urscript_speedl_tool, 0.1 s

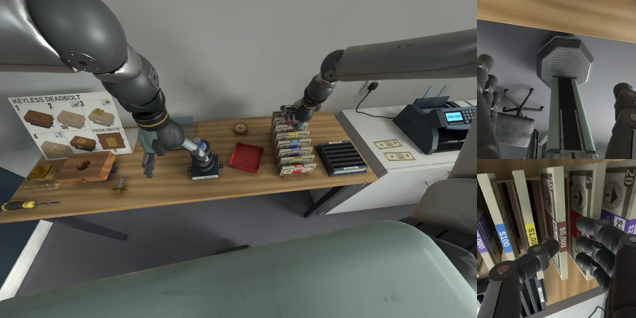R 252 500 548, -3 95 32, -11 -32 94, 18, tips 0 -6 143, 23 30 147, 0 30 147, -23 30 147. L -167 364 244, 0 100 0, 98 0 18, 126, tips 0 76 145, 23 -74 147, 0 -74 147, -23 -74 147. Base. Camera 676, 0 82 58, 100 0 0

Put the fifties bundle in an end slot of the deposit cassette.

speedl(in_tool([-0.002, -0.019, 0.077, 0.00, 0.00, 0.00]), a=5) # right
rq_move(220) # right
set_thumb([0.000, 0.000, 0.000]) # right
set_index([0.000, 0.000, 0.000]) # right
set_middle([0.000, 0.000, 0.000]) # right
set_ring([0.000, 0.000, 0.000]) # right
speedl(in_tool([0.000, 0.000, 0.000, 0.00, 0.00, 0.00]), a=5) # left
rq_move(0) # left
set_thumb([0.000, 0.000, 0.000]) # left
set_index([0.000, 0.000, 0.000]) # left
set_middle([0.000, 0.000, 0.000]) # left
set_ring([0.000, 0.000, 0.000]) # left
set_base([0.000, 0.000, 0.00])
